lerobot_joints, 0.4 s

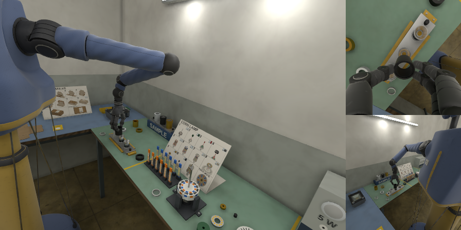R joints 49 84 -82 132 -68 -24 -24, 387 -475 139, 0 0 -100, -92 39 0, 43, tips 0 -33 176, 15 33 178, -15 33 178. Torso joints 889. Base. Camera -833 -721 730, 93 -12 -36, -9 -99 10
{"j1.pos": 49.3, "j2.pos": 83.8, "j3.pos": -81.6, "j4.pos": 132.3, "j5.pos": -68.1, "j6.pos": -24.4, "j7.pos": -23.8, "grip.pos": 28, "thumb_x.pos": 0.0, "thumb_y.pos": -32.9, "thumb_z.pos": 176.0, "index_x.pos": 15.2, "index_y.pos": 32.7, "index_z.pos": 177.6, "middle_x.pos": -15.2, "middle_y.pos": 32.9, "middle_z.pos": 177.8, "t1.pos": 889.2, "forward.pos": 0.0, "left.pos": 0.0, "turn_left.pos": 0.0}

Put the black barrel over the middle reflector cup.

{"j1.pos": 47.9, "j2.pos": 86.4, "j3.pos": -82.0, "j4.pos": 131.2, "j5.pos": -64.9, "j6.pos": -23.9, "j7.pos": -27.9, "grip.pos": 19, "thumb_x.pos": 0.0, "thumb_y.pos": -15.0, "thumb_z.pos": 170.1, "index_x.pos": 15.2, "index_y.pos": 18.6, "index_z.pos": 173.8, "middle_x.pos": -15.2, "middle_y.pos": 18.8, "middle_z.pos": 173.6, "t1.pos": 889.2, "forward.pos": 0.0, "left.pos": 0.0, "turn_left.pos": 0.0}
